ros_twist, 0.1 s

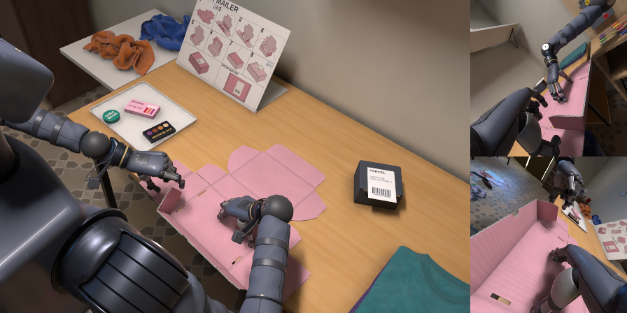R 466 -123 795, 2 4 -100, 22 98 4, 96, tips 15 -12 123, 21 106 124, 4 102 126, -13 107 122, -28 104 102. L 430 70 866, 28 -38 -88, -35 82 -46, 41, tips 15 -8 117, 15 -85 119, 6 -44 75, -10 -40 66, -21 -39 59. Base. Camera -72 -449 1752, 58 37 -73, 57 -82 4

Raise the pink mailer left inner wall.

right_twist: {linear: {x: 0.000, y: 0.000, z: 0.000}, angular: {x: 0.00, y: 0.00, z: 0.00}}
right_gripper: {position: 0.096}
right_thumb: {thumb_x: 0.000, thumb_y: 0.000, thumb_z: 0.000}
right_index: {index_x: 0.000, index_y: 0.000, index_z: 0.000}
right_middle: {middle_x: 0.000, middle_y: 0.010, middle_z: 0.000}
right_ring: {ring_x: 0.000, ring_y: 0.000, ring_z: 0.000}
right_little: {little_x: 0.000, little_y: 0.000, little_z: 0.000}
left_twist: {linear: {x: 0.005, y: 0.124, z: -0.061}, angular: {x: -0.35, y: 0.17, z: 0.55}}
left_gripper: {position: 0.041}
left_thumb: {thumb_x: 0.000, thumb_y: 0.000, thumb_z: 0.000}
left_index: {index_x: 0.000, index_y: 0.000, index_z: 0.000}
left_middle: {middle_x: 0.000, middle_y: 0.000, middle_z: 0.000}
left_ring: {ring_x: 0.000, ring_y: 0.000, ring_z: 0.000}
left_little: {little_x: 0.000, little_y: 0.000, little_z: 0.000}
cmd_vel: {linear: {x: 0.000, y: 0.000}, angular: {z: 0.00}}
